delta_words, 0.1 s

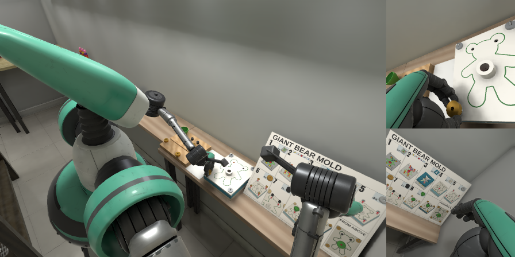R 248 440 258, 0 100 0, 83 0 55, 96, tips 15 -12 123, 21 106 124, 4 106 125, -13 107 122, -28 104 102. L 46 744 663, 0 100 0, -35 0 -94, 19, tips 15 -29 124, 24 -64 125, 6 -62 124, -10 -40 60, -21 -39 54. Base. Camera 810, -2 60 80, 100 3 0

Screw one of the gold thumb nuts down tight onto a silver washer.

R right 1 away 1 tipaway 0 L down 3 cw 27 close 15t502481494i498510497m500507497r500499498l500499498 B500500500
